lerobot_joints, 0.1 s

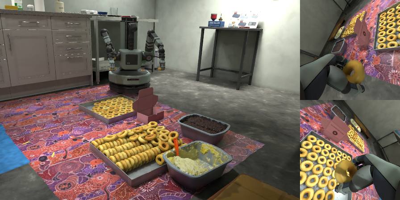R joints 166 21 3 116 12 -12 -21, 507 -259 377, 0 0 -100, 100 8 0, 61, tips 13 2 105, 18 76 106, 3 76 105, -10 72 102. L joints 163 -2 -18 116 -19 -12 -10, 505 257 376, 0 0 -100, -100 9 0, 60, tips 12 -3 104, 18 -76 105, 3 -76 105, -11 -70 102. Torso joints 18. Base. Camera 2855 -479 834, -92 24 -31, 24 97 4
{"right_j1.pos": 165.7, "right_j2.pos": 20.7, "right_j3.pos": 2.9, "right_j4.pos": 115.5, "right_j5.pos": 12.5, "right_j6.pos": -12.3, "right_j7.pos": -20.8, "right_grip.pos": 75, "right_thumb_x.pos": 12.7, "right_thumb_y.pos": 2.3, "right_thumb_z.pos": 105.2, "right_index_x.pos": 17.6, "right_index_y.pos": 75.6, "right_index_z.pos": 105.6, "right_middle_x.pos": 3.4, "right_middle_y.pos": 75.7, "right_middle_z.pos": 105.3, "right_ring_x.pos": -10.4, "right_ring_y.pos": 71.7, "right_ring_z.pos": 102.4, "left_j1.pos": 163.4, "left_j2.pos": -2.2, "left_j3.pos": -17.7, "left_j4.pos": 116.2, "left_j5.pos": -18.9, "left_j6.pos": -11.5, "left_j7.pos": -9.7, "left_grip.pos": 75, "left_thumb_x.pos": 12.3, "left_thumb_y.pos": -2.6, "left_thumb_z.pos": 104.2, "left_index_x.pos": 18.1, "left_index_y.pos": -75.7, "left_index_z.pos": 105.3, "left_middle_x.pos": 3.3, "left_middle_y.pos": -75.6, "left_middle_z.pos": 105.4, "left_ring_x.pos": -10.5, "left_ring_y.pos": -70.3, "left_ring_z.pos": 101.8, "t1.pos": 17.9, "forward.pos": 0.0, "left.pos": 0.0, "turn_left.pos": 0.0}

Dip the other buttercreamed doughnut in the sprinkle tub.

{"right_j1.pos": 165.8, "right_j2.pos": 20.8, "right_j3.pos": 2.8, "right_j4.pos": 115.6, "right_j5.pos": 12.5, "right_j6.pos": -12.3, "right_j7.pos": -20.8, "right_grip.pos": 71, "right_thumb_x.pos": 12.7, "right_thumb_y.pos": 4.6, "right_thumb_z.pos": 105.4, "right_index_x.pos": 17.6, "right_index_y.pos": 74.7, "right_index_z.pos": 105.9, "right_middle_x.pos": 3.4, "right_middle_y.pos": 74.7, "right_middle_z.pos": 105.2, "right_ring_x.pos": -10.5, "right_ring_y.pos": 72.4, "right_ring_z.pos": 102.4, "left_j1.pos": 163.5, "left_j2.pos": -2.2, "left_j3.pos": -17.7, "left_j4.pos": 116.2, "left_j5.pos": -18.9, "left_j6.pos": -11.6, "left_j7.pos": -9.7, "left_grip.pos": 71, "left_thumb_x.pos": 12.4, "left_thumb_y.pos": -4.3, "left_thumb_z.pos": 104.3, "left_index_x.pos": 18.1, "left_index_y.pos": -73.8, "left_index_z.pos": 105.4, "left_middle_x.pos": 3.3, "left_middle_y.pos": -75.1, "left_middle_z.pos": 105.4, "left_ring_x.pos": -10.5, "left_ring_y.pos": -70.1, "left_ring_z.pos": 101.8, "t1.pos": 17.9, "forward.pos": 15.4, "left.pos": 43.9, "turn_left.pos": -2.3}
